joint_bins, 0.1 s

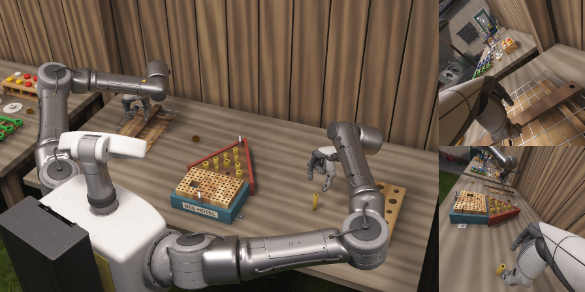R joints 75 72 -58 97 122 -71 -22, 628 -259 110, -21 7 -98, 40 92 -2, 29, tips 14 20 134, 16 84 136, 7 47 80, -11 44 71. L joints 94 74 -97 101 86 -106 151, 614 483 70, 0 0 -100, 33 -94 0, 25, tips 14 -22 134, 17 -79 136, 6 -47 80, -11 -44 71. Torso joints 580. Base. Camera -511 -834 1188, 62 51 -60, 61 -79 -4

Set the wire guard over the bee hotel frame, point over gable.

126 132 127 141 115 138 132 44 128 130 128 128 125 128 128 128 128 128 128 128 128 128 128 128 128 128 128 63 128 128 128 128 128 128 128 128 128 128 128 128 128 128 128 128
